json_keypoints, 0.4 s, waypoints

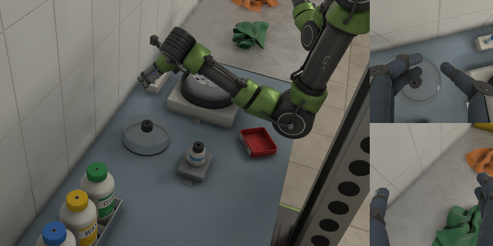R 453 -606 257, 60 -60 -54, -72 -69 -4, 126, tips 0 -75 146, 12 74 147, -12 74 147. L 547 119 190, 54 -8 -84, -29 -95 -10, 26, tips 0 22 145, 12 -21 146, -12 -21 146. Base. Camera 173 1145 973, 18 -74 -65, -94 -32 11
{"right": {"points": [381.1, -534.2, 321.5, 505.7, -555.4, 260.1, 399.7, -655.8, 253.8], "thumb": [0.0, -74.8, 145.6], "index": [11.5, 73.6, 146.7], "middle": [-11.5, 73.6, 146.8]}, "left": {"points": [481.5, 128.0, 290.0, 540.2, 96.9, 187.5, 553.3, 140.5, 192.0], "thumb": [0.0, 22.1, 145.4], "index": [11.5, -20.7, 146.1], "middle": [-11.5, -20.7, 146.1]}, "base": [0.0, 0.0, 0.000]}

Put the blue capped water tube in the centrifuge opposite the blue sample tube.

{"right": {"points": [381.0, -534.7, 321.1, 505.6, -555.9, 259.9, 399.8, -656.4, 253.5]}, "left": {"points": [531.4, -37.8, 252.8, 568.9, -76.7, 143.2, 594.4, -38.7, 148.0], "thumb": [0.0, 22.2, 145.0], "index": [11.5, -21.1, 146.2], "middle": [-11.5, -21.1, 146.2]}}
